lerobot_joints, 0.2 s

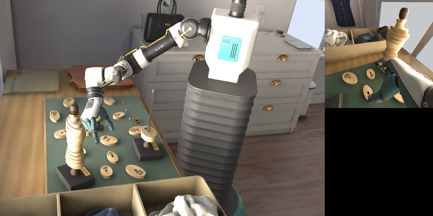R joints 15 50 99 63 -62 28, 528 -398 128, 9 49 -87, 98 -20 -1, 60, tips 15 -5 125, 15 97 125, 7 43 75, -10 40 66, -21 39 60. Torso joints 310. Base. Camera 1517 -44 822, -87 -13 -47, -21 97 11
{"j1.pos": 14.5, "j2.pos": 50.0, "j3.pos": 99.1, "j4.pos": 63.3, "j5.pos": -62.5, "j6.pos": 27.9, "grip.pos": 63, "thumb_x.pos": 14.8, "thumb_y.pos": -4.7, "thumb_z.pos": 124.5, "index_x.pos": 15.2, "index_y.pos": 97.4, "index_z.pos": 125.3, "middle_x.pos": 6.5, "middle_y.pos": 43.4, "middle_z.pos": 74.5, "ring_x.pos": -9.9, "ring_y.pos": 40.1, "ring_z.pos": 65.9, "little_x.pos": -21.4, "little_y.pos": 39.1, "little_z.pos": 59.7, "t1.pos": 310.3, "forward.pos": 0.0, "left.pos": 0.0, "turn_left.pos": 0.0}

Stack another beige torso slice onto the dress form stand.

{"j1.pos": 15.2, "j2.pos": 52.9, "j3.pos": 87.5, "j4.pos": 70.7, "j5.pos": -57.9, "j6.pos": 18.0, "grip.pos": 63, "thumb_x.pos": 14.8, "thumb_y.pos": -4.9, "thumb_z.pos": 124.6, "index_x.pos": 15.2, "index_y.pos": 97.7, "index_z.pos": 125.8, "middle_x.pos": 6.5, "middle_y.pos": 43.4, "middle_z.pos": 73.8, "ring_x.pos": -9.9, "ring_y.pos": 40.1, "ring_z.pos": 66.0, "little_x.pos": -20.9, "little_y.pos": 39.1, "little_z.pos": 59.1, "t1.pos": 310.3, "forward.pos": 0.1, "left.pos": 0.2, "turn_left.pos": 0.0}
